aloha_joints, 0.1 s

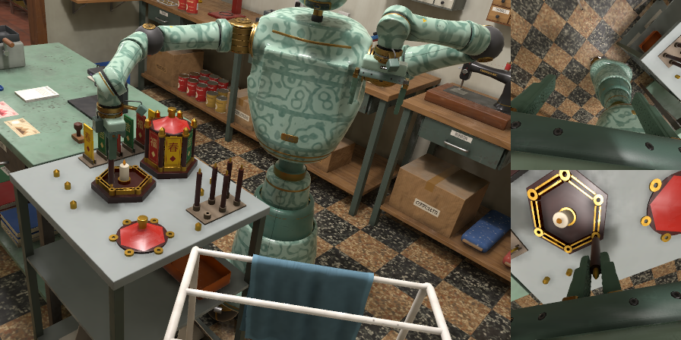R joints 93 52 -98 66 122 -96 83, 553 -428 161, 0 0 -100, 64 77 0, 15. L joints 147 54 -114 120 162 -114 99, 353 239 408, 0 0 -100, 0 -100 0, 110. Torso joints 370. Base. Camera 1612 238 852, -85 -20 -50, -30 95 13
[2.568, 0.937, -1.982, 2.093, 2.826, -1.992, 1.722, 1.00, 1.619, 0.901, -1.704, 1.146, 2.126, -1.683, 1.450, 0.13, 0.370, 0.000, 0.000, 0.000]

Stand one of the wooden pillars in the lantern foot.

[2.568, 0.936, -1.982, 2.094, 2.826, -1.992, 1.722, 1.00, 1.637, 0.900, -1.734, 1.148, 2.135, -1.668, 1.445, 0.00, 0.370, 0.000, 0.000, 0.000]
